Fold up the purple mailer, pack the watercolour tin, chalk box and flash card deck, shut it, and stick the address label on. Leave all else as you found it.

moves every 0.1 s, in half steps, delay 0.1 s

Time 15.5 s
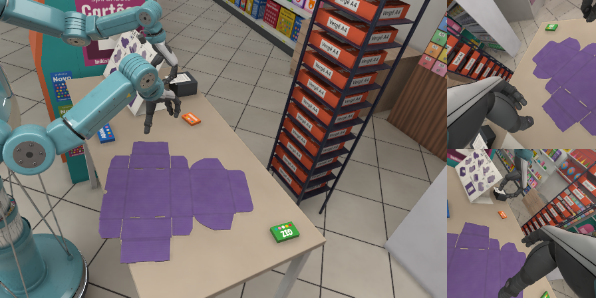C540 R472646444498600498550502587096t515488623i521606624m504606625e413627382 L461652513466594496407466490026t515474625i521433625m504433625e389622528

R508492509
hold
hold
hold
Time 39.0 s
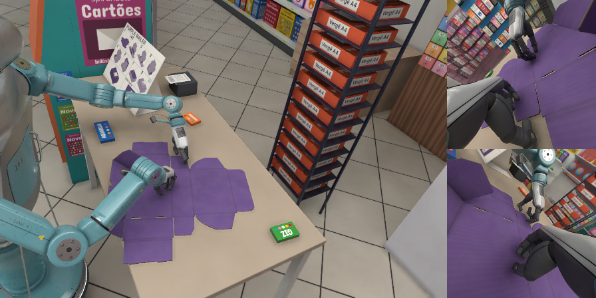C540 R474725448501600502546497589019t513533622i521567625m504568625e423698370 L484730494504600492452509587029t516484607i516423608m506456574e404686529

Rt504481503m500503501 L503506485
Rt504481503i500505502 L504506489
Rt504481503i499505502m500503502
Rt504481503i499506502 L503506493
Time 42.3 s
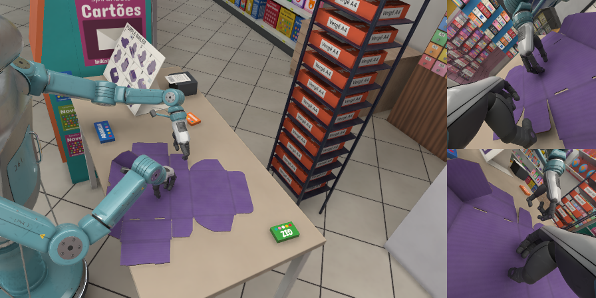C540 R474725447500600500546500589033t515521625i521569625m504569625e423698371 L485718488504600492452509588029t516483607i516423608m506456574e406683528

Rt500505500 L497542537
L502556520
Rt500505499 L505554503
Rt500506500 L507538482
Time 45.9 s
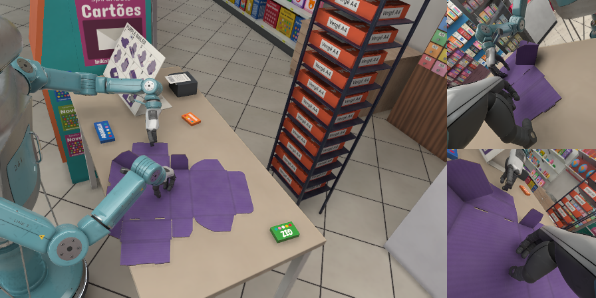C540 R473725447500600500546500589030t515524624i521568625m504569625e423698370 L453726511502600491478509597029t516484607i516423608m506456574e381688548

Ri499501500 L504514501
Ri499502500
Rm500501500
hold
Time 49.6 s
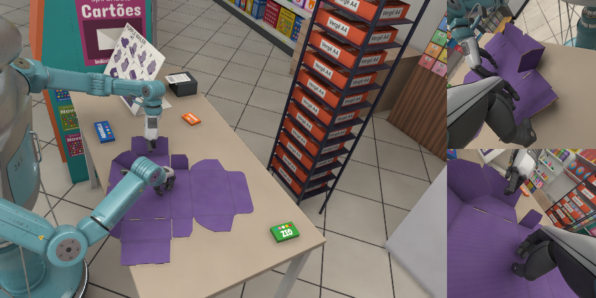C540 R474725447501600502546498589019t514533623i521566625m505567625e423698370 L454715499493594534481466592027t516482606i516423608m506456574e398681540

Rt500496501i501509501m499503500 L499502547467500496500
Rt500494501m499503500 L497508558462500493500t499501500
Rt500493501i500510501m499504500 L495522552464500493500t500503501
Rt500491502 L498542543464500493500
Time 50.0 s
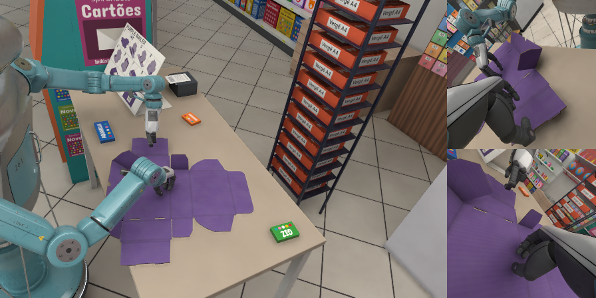C540 R474725447501600502546498589020t515533623i521567625m504568625e423699370 L453716506497599515481485597026t515481606i516423608m506456574e390682546

Rt500489502i500510502 L501554528464498493500
Rt501488502i500511502m500502501 L503554506468498494500
Rt501486503 L505542483475500495500
Rt501485503i500512502 L507522462481502497500
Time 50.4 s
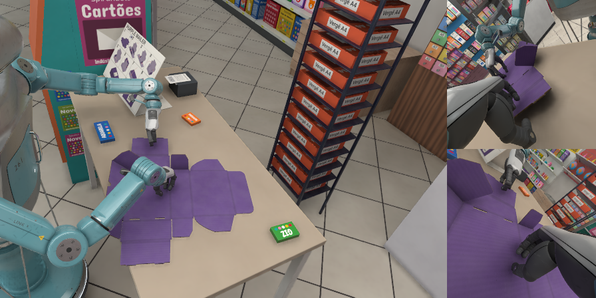C540 R474725447501600502546498589021t515532622i521566625m504570625e423698370 L453725510502599489480511597029t516483607i516423608m506456574e382688548

Rt501484503i500513502 L508502456487500498500
Rt501484503m500501501 L509478460491500498500
Rt502484503i501511502 L508458468494500499500
Rt502484503 L508442468496500499500
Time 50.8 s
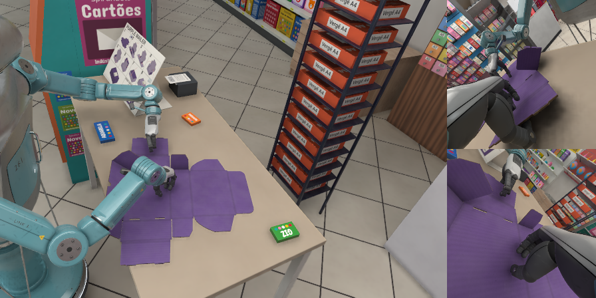C540 R474725447501600501546498589028t514528624i521571625m504570625e423698370 L454726502504598479480522596029t516483607i516423608m506456574e382692545

Rt502485502i501507501 L507434462498500500500
Ri500505500m500499499 L510430453502500502500
Rt503489501i500502500 L512432445507500503500t501500500
Ri500501500 L512438435511500502500e548472485
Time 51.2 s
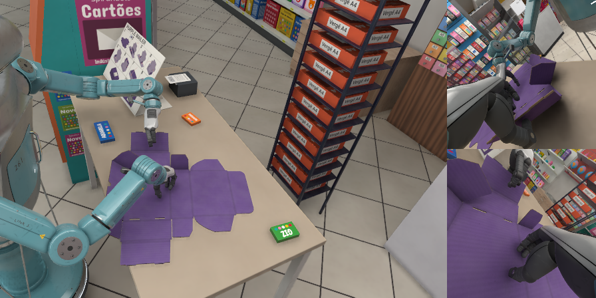C540 R474725447501600501546499589037t514521625i522575627m504571626e423698370 L455712494504597478480523595029t516484607i516423608m506456574e386689545

Rt504493500i500499500 L512448424513500504500
Rt504495500i500498500 L515460416513500504500
Rt504496500i500497500 L516474410513500504500
Rt504498501i500497500 L515490408513500504500
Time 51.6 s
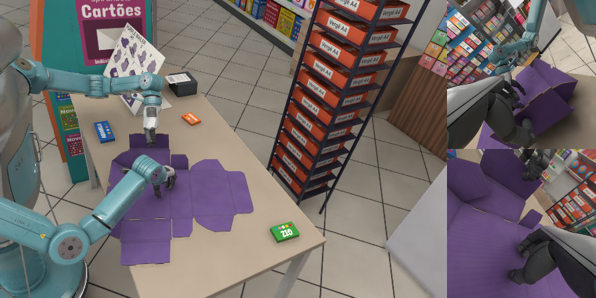C540 R474725448501600501546499589039t514518625i522575626m504570625e423698371 L457701479502599486480514597029t517484607i516423608m506456574e397684539

Rt504500501i499496500 L515502408513500502500t499500500
Rt505501501i499494499 L515514416511500502500
Rt505502501i499493499 L512512435509500502500
Rt505503501i500492499 L510492476
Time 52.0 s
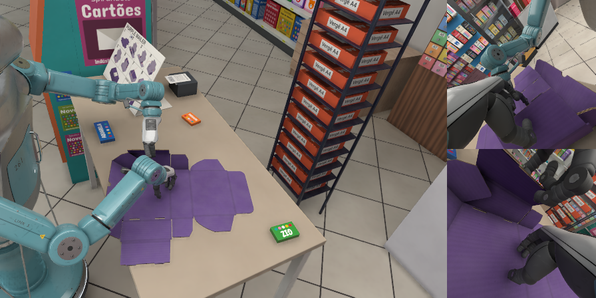C540 R474725447501600501546499589039t514519625i521575626m504570625e423698370 L459700461500600496480504598030t516484607i516423608m506456574e408682527

Ri500495499 L510464512498500498500
Rt505503500i500496499 L518440539493500497500
L520438543494500499500t500499500
Rt505503500i500501500 L513460528
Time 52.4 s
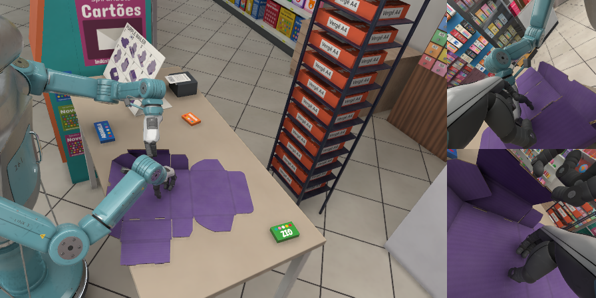C540 R474725447500600499546501589032t515521625i521567625m504570625e424697371 L461693460501600496480504598029t516484607i516423608m506456574e410678526

Rt504504500i500503500
Ri500503501
Rt505505500i500503501
Ri500503501 Lt500501500
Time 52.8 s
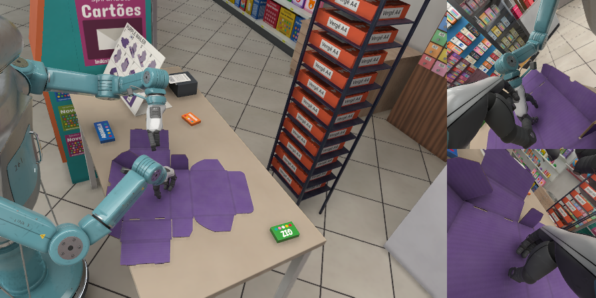C540 R474725447500600499546501589032t515522624i521567625m504570625e424697371 L463688464501600494480506598029t516483607i516423608m506456574e411675527

Rt505503500i500506501m500502500
R496522499t505498501i501512501m500506501
R496502499t505497501i501514501
R495472497t505495501i501514501m500505501 L504502501
R497438493504500499500t502495500i500511500m500504500
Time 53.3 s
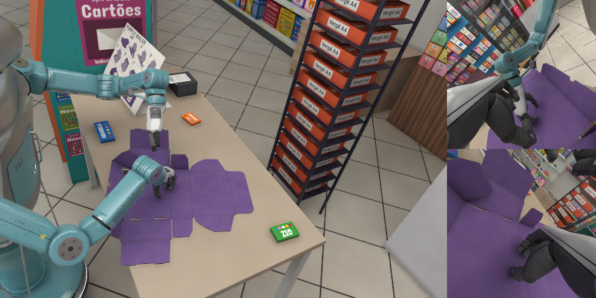C540 R474725446499600499546501589037t518521625i521573625m504574625e424698370 L463688464501600494480506598030t516484607i516423608m506456574e411675527

R488432468506496497500t497497499i500500499m500501499
R476454435507492497500t496499499i499495499
R467476413509490496500i500494500
R464482407512488498500t498500500
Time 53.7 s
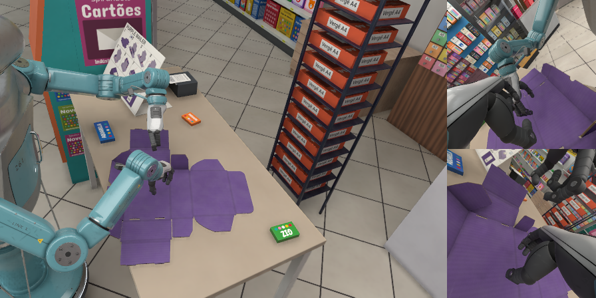C540 R471713440501600503543497590046t517517625i521580625m504576625e424696363 L463688464501600494480506598030t516484607i516423608m506456574e411675527

R462486407512488498500
R464486407512488498500i500499500
R464488405509488496500
R464486407509486496500
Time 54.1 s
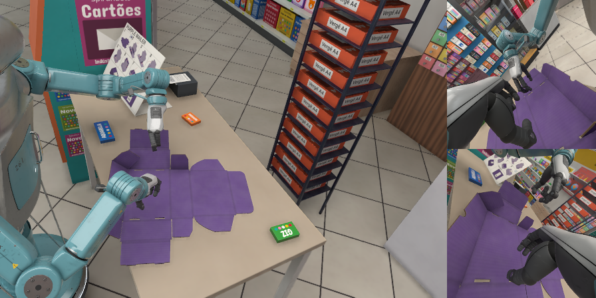C540 R463710421504599512536488593044t515517625i521577625m504576625e415699344 L463688464501600494480506598030t516484607i516423608m506456574e411675527

R473490434508490499500
R489496472
R499502494
hold
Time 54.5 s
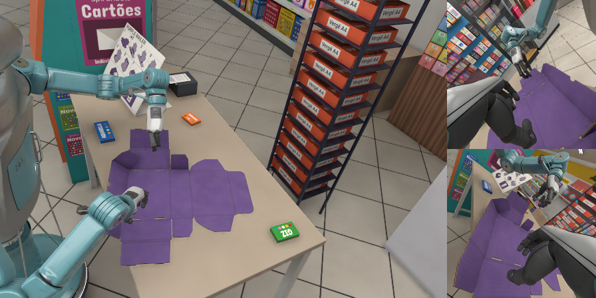C540 R458707407505598517530482594044t515517625i521576625m504576625e407698331 L463688464501600494480506598030t516484607i516423608m506456574e411675527

hold
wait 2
Lt501500502i500498503m500500502
Lt502506510i500491512m499498516
Lt503515515i502481516m498484537
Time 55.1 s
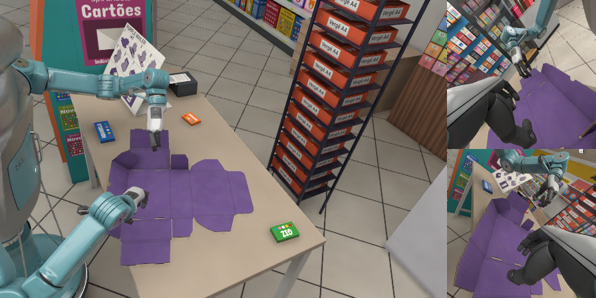C540 R458708407504598517530483594044t515517625i521576625m504576625e407698331 L463688464501600494480506598030t516484607i516422609m506456575e411675527

Lt500523513i503477511m498451546
Lt499521507i505486505m499442533
Lm500461512
Lt498505500i502497500m500479500
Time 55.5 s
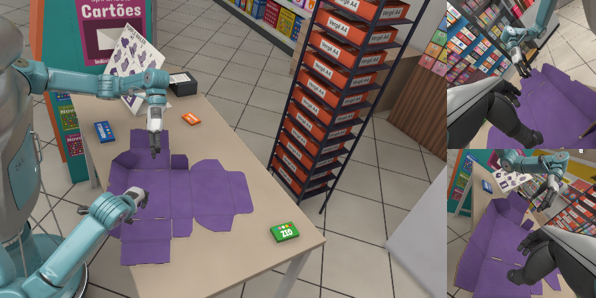C540 R458708407504598517530483594044t515517625i521576625m504576625e407698332 L463688464501600494480506598085t517506624i519397624m504415625e411675527

Lt498503499m500491499
hold
hold
Rt500499500i500503501m500498500
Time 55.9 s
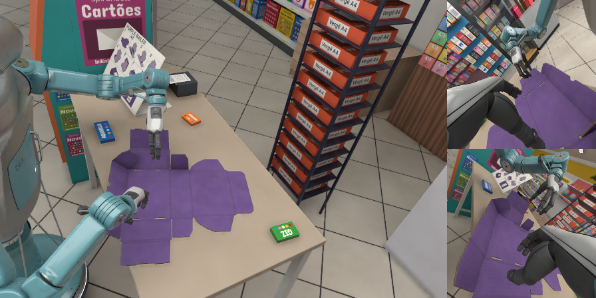C540 R458708407504598517530483594044t515517625i521576625m504576625e407698332 L463688464501600494480506598096t515513623i521396625m504394625e411675527

Rt500491501i498511502m500485492
Rt500481501i496521501m501475477
Rt500475499i495523498m502472460
Rt500480497i496517496m502483459
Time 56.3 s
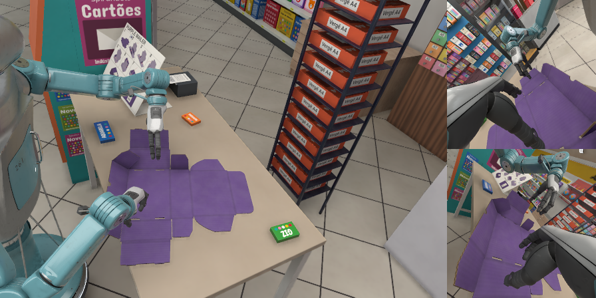C540 R458708407504598517530483594056t515504626i519594627m504555608e407698332 L463688464501600494480506598096t515513623i521396625m504394625e411675527

Rm501493478
Rm500499490
Rm500500496
Rt500499500
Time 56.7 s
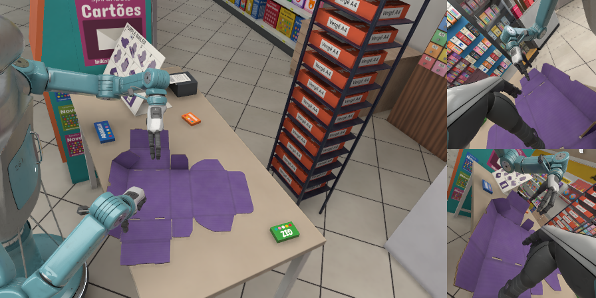C540 R458708407504598517530483594070t515489623i516602625m506544576e407698332 L463688464501600494480506598096t515513623i521396625m504394625e411675527

hold
hold
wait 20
R490504492504498499500t500509501i499495500 L495514474502500500500t500495502i500503501m500505500
R479506484509496496500t500514501i499490500 L492528449504500501500t500493502m500502500
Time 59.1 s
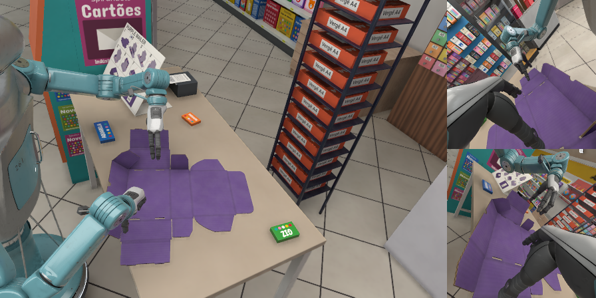C540 R458708407504598517530483594070t515488623i516602625m506544574e407698332 L463688464501600494480506598096t515513623i521396625m504394625e411675527

R474508479513494495500t500515499i500490500 L490534435506500501500t500481504i500511503m500506501
R474508480514494497500t500512494i500493498 L490536437506500501500t500496501i501500500m500502500
R474510482512494498500t500512487i500492490 L492544447t500488502i500506501m500505500
R474512480512496498500t501511484i501488482 L494554458502500500500t500508498i500495498m500500499
